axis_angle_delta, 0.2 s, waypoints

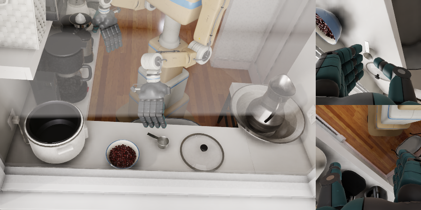R 305 -242 42, 0 0 -100, 0 100 0, 156, tips 0 -96 181, 43 93 184, 14 93 184, -14 93 184, -43 93 184. L 518 418 96, 29 55 -79, -84 -25 -48, 30, tips 0 29 180, 43 -27 183, 14 -27 183, -14 -27 183, -43 -27 183. Camera 1168 918 1166, -51 -40 -76, -72 69 12

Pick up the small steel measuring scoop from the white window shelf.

right position: 0.0 0.0 0.0; rotation: 0.56 -0.83 -0.02 0.1
left position: 0.6 0.0 -0.8; rotation: -0.57 0.13 -0.81 0.9; gripper: 3.0; thumb: 0.0 0.0 0.0; index: 0.0 0.0 0.0; middle: 0.0 0.0 0.0; ring: 0.0 0.0 0.0; little: 0.0 0.0 0.0
